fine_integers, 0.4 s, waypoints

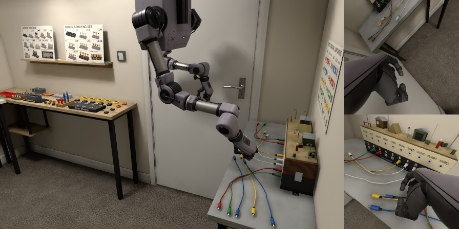R 518 -167 62, -21 34 -92, 95 29 -11, 10, tips 15 29 108, 22 64 109, 5 44 74, -11 40 66, -27 38 60. L 90 280 138, -48 3 -87, -88 1 48, 10, tips 15 -29 108, 22 -64 110, 5 -44 74, -11 -40 66, -27 -38 59. Base. Camera 765 -1178 646, -50 79 -35, 85 52 -3
51763,-16685,6190,-16570,-21920,-2073,994,1538,2883,10824,2242,6392,10947,500,4362,7393,-1133,4044,6638,-2708,3781,5998,9021,28018,13839,19281,-19705,-5329,1017,1523,-2894,10830,2245,-6441,11019,500,-4382,7431,-1133,-4035,6598,-2706,-3768,5921,0,0,0

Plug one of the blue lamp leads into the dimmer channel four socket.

53586,-16789,3747,-16878,-21710,-2328,1023,1490,2916,10796,2243,6403,10871,500,4364,7426,-1154,4040,6574,-2709,3779,6025,9118,27998,13754,19300,-19649,-5335,1056,1454,-2866,10858,2267,-6443,11016,500,-4388,7344,-1154,-4060,6584,-2711,-3766,5909,-4,-20,0
